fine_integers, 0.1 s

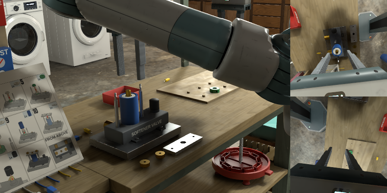R 509 -288 238, 0 0 -100, 100 -1 0, 56. L 572 148 221, -1 -1 -100, -100 1 1, 72. Base. Camera -237 949 538, 65 -69 -32, -74 -68 -4
50869,-28817,23840,22264,22099,3,5614,57250,14845,22078,21986,-22225,-35,7168,0,0,0

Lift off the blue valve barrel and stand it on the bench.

50842,-28831,23845,22264,22095,-9,5614,58207,15453,20781,22080,-22290,9,7168,7,10,3
